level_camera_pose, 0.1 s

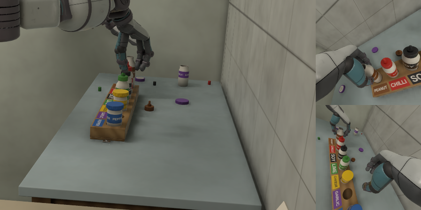R -61 338 1543, 0 100 0, 71 0 71, 46, tips 21 25 153, 34 91 154, 9 91 155. L -90 418 1913, 0 100 2, -100 1 -8, 40, tips 21 -28 153, 33 -88 155, 9 -89 154. Base. Camera 554, 2 29 96, 100 -7 0
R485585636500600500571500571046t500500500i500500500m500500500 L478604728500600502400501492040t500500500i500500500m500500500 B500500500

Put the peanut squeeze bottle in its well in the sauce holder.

Rt499500500 L478608728501600502400501492025t501487498i499507499m500507498
